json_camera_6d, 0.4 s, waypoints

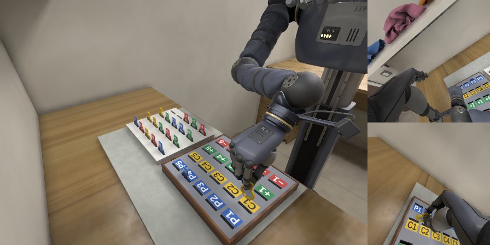R 142 134 426, -3 86 51, -88 22 -42, 0, tips 15 37 124, 17 52 126, 7 44 65, -10 42 57, -21 41 52. L 181 -171 259, 3 85 53, 78 -35 52, 96, tips 15 12 123, 21 -106 124, 4 -106 125, -13 -107 122, -28 -104 102. Base. Camera 1325, -3 -85 -53
{"right": {"position": [0.142, 0.134, 0.426], "rotation": [0.474, 0.460, -0.751, -0.880, 0.220, -0.421], "gripper": 0.000, "thumb": [0.015, 0.037, 0.124], "index": [0.017, 0.052, 0.126], "middle": [0.007, 0.044, 0.065], "ring": [-0.010, 0.042, 0.057], "little": [-0.021, 0.041, 0.052]}, "left": {"position": [0.181, -0.171, 0.259], "rotation": [-0.627, -0.398, 0.670, 0.779, -0.351, 0.520], "gripper": 0.096, "thumb": [0.015, 0.012, 0.123], "index": [0.021, -0.106, 0.124], "middle": [0.004, -0.106, 0.125], "ring": [-0.013, -0.107, 0.122], "little": [-0.028, -0.104, 0.102]}, "base": [0.000, 0.000, 0.000]}

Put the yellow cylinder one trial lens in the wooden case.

{"right": {"position": [0.143, 0.154, 0.435], "rotation": [0.475, 0.453, -0.755, -0.880, 0.220, -0.421], "gripper": 0.000, "thumb": [0.016, 0.044, 0.122], "index": [0.018, 0.045, 0.123], "middle": [0.007, 0.044, 0.064], "ring": [-0.010, 0.041, 0.058], "little": [-0.021, 0.041, 0.052]}, "left": {"position": [0.181, -0.172, 0.260], "rotation": [-0.627, -0.398, 0.670, 0.779, -0.351, 0.520], "gripper": 0.096, "thumb": [0.015, 0.012, 0.123], "index": [0.021, -0.106, 0.124], "middle": [0.004, -0.106, 0.125], "ring": [-0.013, -0.107, 0.122], "little": [-0.028, -0.104, 0.102]}, "base": [0.000, 0.000, 0.000]}
